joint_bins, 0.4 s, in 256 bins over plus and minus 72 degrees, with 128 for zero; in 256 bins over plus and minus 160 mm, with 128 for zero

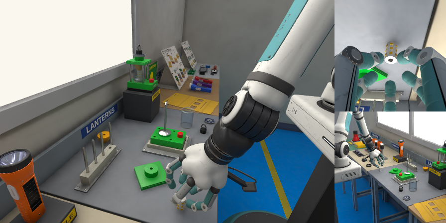R joints -37 28 125 -55 23 60, 489 223 65, 37 -12 -92, 84 48 27, 40, tips 0 -29 147, 28 -9 147, 16 22 146, -16 22 147, -27 -9 146. Torso joints 657. Camera 492 548 428, 13 -89 -43, -98 -17 5

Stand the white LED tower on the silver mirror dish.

128 135 127 115 125 142 61 128 128 129 128 128 129 129 129 129 126 129 129 128 128 129 128
